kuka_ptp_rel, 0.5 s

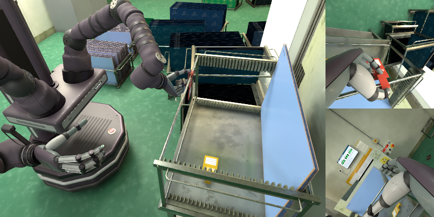R joints 49 11 -5 121 108 74 -63, 511 -383 800, 65 75 10, 75 -66 3, 114, tips 15 -24 137, 21 109 141, 4 109 141, -13 110 136, -28 111 118. L joints -10 59 31 74 83 -92 108, 681 92 702, 65 76 0, 8 -7 99, 26, tips 14 -9 140, 15 -64 141, 7 -36 71, -9 -34 63, -22 -33 56. Torso joints 205. Camera 835 -683 1234, -25 70 -67, 96 29 -6

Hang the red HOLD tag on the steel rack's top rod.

L: PTP_REL {A1 0.06, A2 0.00, A3 -0.03, A4 0.24, A5 -0.02, A6 0.04, A7 0.22}
L: GRIP(23.6)
L: SET_thumb({thumb_x 0.0, thumb_y 3.7, thumb_z 0.1})
L: SET_index({index_x -0.9, index_y -3.7, index_z 1.3})
